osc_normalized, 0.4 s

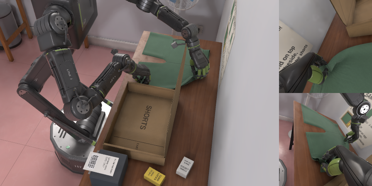R 349 -48 16, 0 1 -100, 72 70 1, 0, tips 18 43 122, 26 57 126, 4 58 125, -12 52 122, -28 54 109. L 614 50 20, 0 1 -100, -68 73 0, 0, tips 17 -48 117, 21 -62 124, 4 -64 123, -12 -67 121, -28 -69 109. Base. Camera 552 -1055 1041, -14 67 -73, 98 20 0

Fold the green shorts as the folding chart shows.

[0.000, 0.000, 0.000, 0.000, 0.000, 0.000, 1.00, 0.000, 0.000, 0.000, 0.000, 0.000, 0.000, 0.000, 0.000, 0.000, 0.000, 0.000, 0.000, 0.000, 0.000, 0.000, -0.005, 0.012, -0.006, 0.001, 0.002, 0.022, 1.00, 0.000, -0.030, -0.011, -0.003, 0.033, -0.015, 0.000, 0.026, -0.004, 0.000, 0.025, 0.000, -0.001, 0.027, 0.000, 0.000, 0.000, 0.000]
